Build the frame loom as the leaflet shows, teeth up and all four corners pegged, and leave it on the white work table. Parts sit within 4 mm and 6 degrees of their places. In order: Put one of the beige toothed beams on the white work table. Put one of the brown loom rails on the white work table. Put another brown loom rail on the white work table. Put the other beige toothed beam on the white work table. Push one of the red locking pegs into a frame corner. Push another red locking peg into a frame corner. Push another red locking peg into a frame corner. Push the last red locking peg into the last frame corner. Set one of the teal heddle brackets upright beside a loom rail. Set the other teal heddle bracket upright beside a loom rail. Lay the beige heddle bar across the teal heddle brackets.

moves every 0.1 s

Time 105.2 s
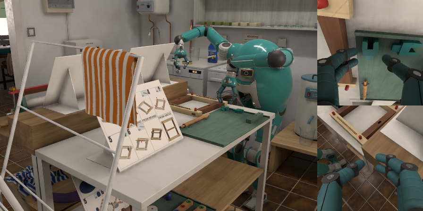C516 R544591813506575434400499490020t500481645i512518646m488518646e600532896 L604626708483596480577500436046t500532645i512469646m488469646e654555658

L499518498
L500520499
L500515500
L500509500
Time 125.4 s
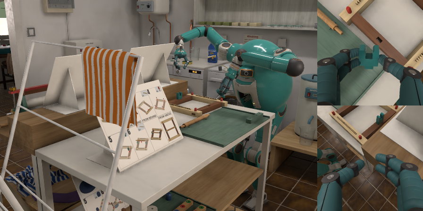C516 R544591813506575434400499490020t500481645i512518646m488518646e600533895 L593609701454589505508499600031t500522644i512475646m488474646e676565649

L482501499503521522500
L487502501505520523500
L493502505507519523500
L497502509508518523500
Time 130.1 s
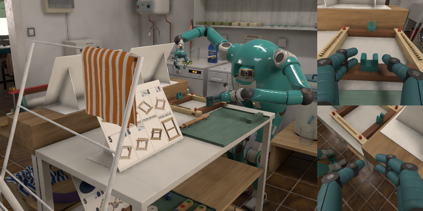C516 R544591813506575434400499490020t500481645i512518646m488518646e600533896 L582619707428529563566502575047t500532646i512468646m488468647e697604657

L496460491493495491500t500495500i500504500m500504500
L493468486490492485500t500494500i500505500m500505500
L490480482487490480500t500494500m500505500
L489490479486488477500t500496500i500505500m500505500
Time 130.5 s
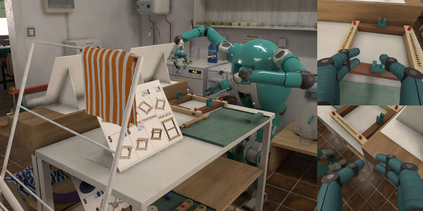C516 R544591813506575434400499490020t500481645i512518646m488518646e600533896 L578609700432555547557501582036t500526646i512473646m488473647e691581649

L488495477487487477500i500501500m500501500
L487497477489485477500t500491498i500506499m500506499
L487498477490484477500t500499500i500502500m500502500
L487498476492481479500t500495498i500504499m500505499
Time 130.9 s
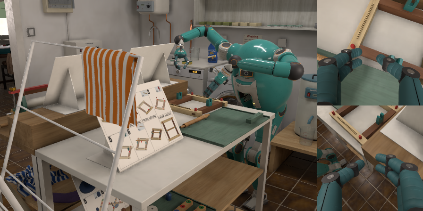C516 R544591813506575434400499490020t500481645i512518646m488518646e600533895 L573609690448582522538499592027t500521645i512477646m488477646e675569649

L487499475494479481500t500504500i500500501m500500501
L487499475496477483500
L486499475498475485500m500499500
L487500475499473488500t500501501
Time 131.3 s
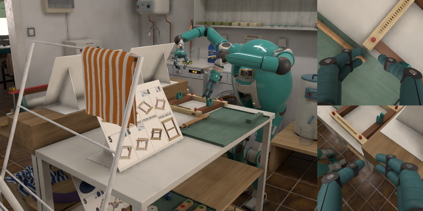C516 R544591813506575434400499490020t500481645i512518646m488518646e600533896 L567609678465594503504498600030t500524645i512477647m488477647e660563654

L487500475500473491500
L487500476501472493500
L487500476501472493500
L488500475502472494500
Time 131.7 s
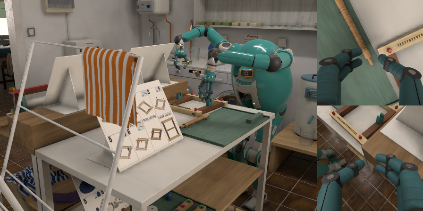C516 R544591813506575434400499491020t500481645i512518646m488518646e600533896 L562609667478597492463499593030t500524646i512477647m488477646e650561660

L488502475503472494500
L488509476503472494500
L488516478503474495500
L491527483502482497500
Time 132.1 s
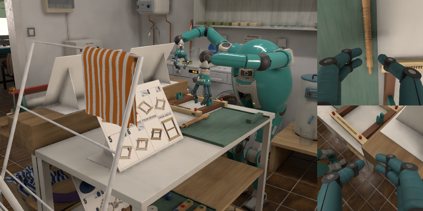C516 R544591813506575434400499491020t500481645i512518646m488518646e600533896 L557614657490599491430499571030t500524646i512477647m488477646e638561668

L495534490501490499500
L498533495500495500500
L500524498
L500513500
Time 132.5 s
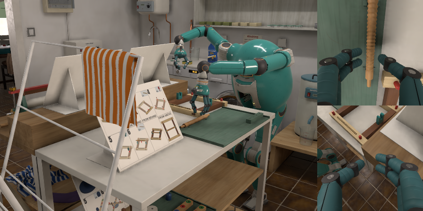C516 R544591813506575434400499490020t500481645i512518646m488518646e600533896 L556626656491599491425500567030t500524646i512477647m488477646e636567671

L500504501
hold
hold
L499510499
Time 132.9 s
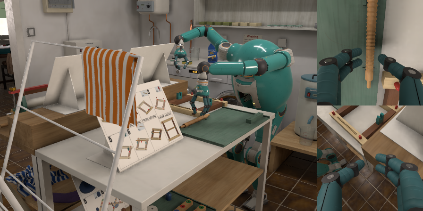C516 R544591813506575434400499490020t500481645i512518646m488518646e600533896 L556627656491599491426499567030t500524646i512477647m488477646e636567671

L498518498
L499520499
L499515499
L500509500
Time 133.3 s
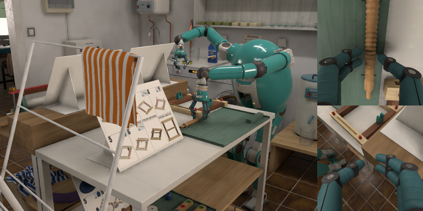C516 R544591813506575434400499490020t500481645i512518646m488518646e600533896 L556635655491599491425499567030t500524646i512477647m488477646e635571672

hold
hold
Lt500495500i500505500m500504500
Li500506500m500510500
Lt500495500i500506500
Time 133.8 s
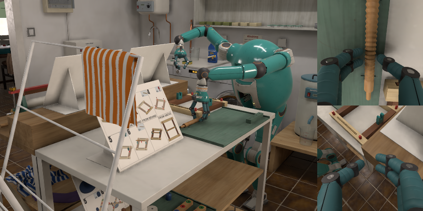C516 R544591813506575434400499490020t500481645i512518646m488518646e600533896 L556635655491599491426499567023t500521646i512480647m488480646e635571672

Lt500495500i500506500m500505500
Lt500499500i500502500m500501500
Lt500488495i500509496m500509496
Lt500477488i500518492m500519492
Lt500470483i500523489m500525488
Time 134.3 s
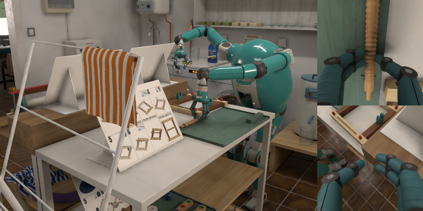C516 R544591813506575434400499490020t500481645i512518646m488518646e600533896 L556635655491599491426499567015t500517645i512484646m488484646e635571672

Lt500470483i500523489
Li500524489m500525488
Lt500471484
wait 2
L499500501
L498500502
L497500503
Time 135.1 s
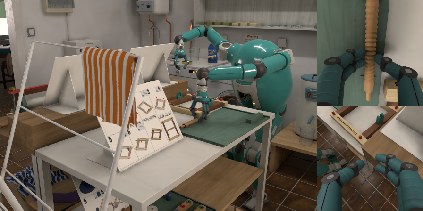C516 R544591813506575434400499490020t500481645i512518646m488518646e600533896 L556635656491599491425499567015t500516644i512484646m488484646e635571672

L496499503
L497490502
L499481501
L500478500
